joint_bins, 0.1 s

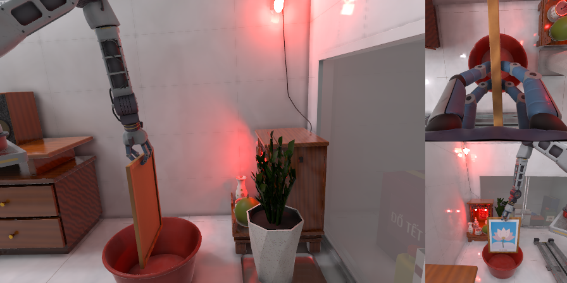R joints 3 49 124 119 16 -70, 817 37 579, 26 22 -94, 64 -77 0, 9, tips 18 -12 146, 18 13 146, -18 6 145, -18 -6 146. Torso joints 251. Base. Camera 303 -871 862, 70 67 -22, 68 -73 -6

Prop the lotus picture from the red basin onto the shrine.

128 128 127 128 128 128 0 128 128 128 128 128 128 128 128 128 128 128 128 135 128 128 128
